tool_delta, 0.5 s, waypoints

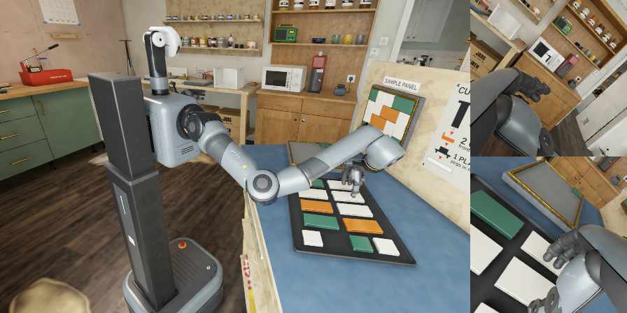R 423 460 691, 1 100 2, 12 -2 99, 58, tips 17 10 124, 27 84 125, 6 84 125, -13 40 66. L -192 298 1397, 99 15 3, 2 7 -100, 96, tips 17 13 122, 29 -106 123, 6 -107 125, -18 -107 121. Base. Camera 509, 1 45 89, 100 -2 0

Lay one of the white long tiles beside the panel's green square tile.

R500497525t500500500i500501500m500500500r500500500 L500500500 B500500500
